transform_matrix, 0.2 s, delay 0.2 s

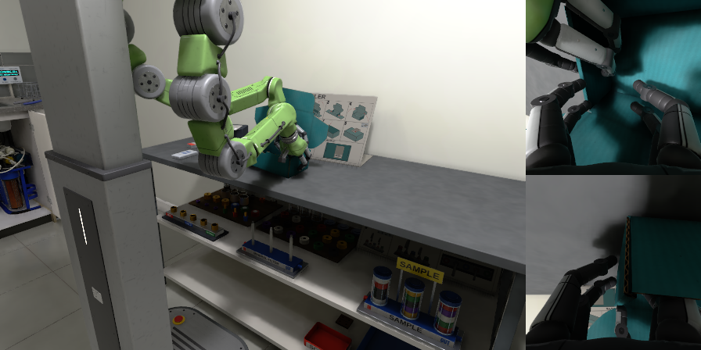R 549 -156 40, 59 4 -81, -6 100 0, 20, tips 19 -2 144, 18 34 146, -18 31 146, -18 -3 145. L 591 -98 78, 8 -37 -93, 3 93 -37, 67, tips 19 35 147, 18 -47 147, -18 -43 147, -18 36 147. Base. Camera -468 -758 421, 75 57 -34, 61 -79 0
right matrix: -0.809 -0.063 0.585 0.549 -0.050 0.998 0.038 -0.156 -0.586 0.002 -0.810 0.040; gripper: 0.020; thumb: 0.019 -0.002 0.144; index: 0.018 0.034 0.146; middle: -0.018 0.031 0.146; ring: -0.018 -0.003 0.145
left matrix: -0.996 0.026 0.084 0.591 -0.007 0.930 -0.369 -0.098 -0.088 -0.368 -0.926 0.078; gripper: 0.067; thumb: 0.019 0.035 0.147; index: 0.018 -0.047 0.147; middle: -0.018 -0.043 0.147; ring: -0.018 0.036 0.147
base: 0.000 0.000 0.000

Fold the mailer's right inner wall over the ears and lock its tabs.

right matrix: -0.808 -0.064 0.585 0.547 -0.052 0.998 0.036 -0.156 -0.586 -0.001 -0.810 0.053; gripper: 0.087; thumb: 0.019 -0.035 0.146; index: 0.018 0.069 0.144; middle: -0.018 0.051 0.147; ring: -0.018 -0.035 0.146
left matrix: -0.996 0.014 0.086 0.590 -0.014 0.951 -0.309 -0.098 -0.086 -0.309 -0.947 0.084; gripper: 0.035; thumb: 0.019 0.036 0.147; index: 0.018 -0.014 0.145; middle: -0.018 -0.029 0.146
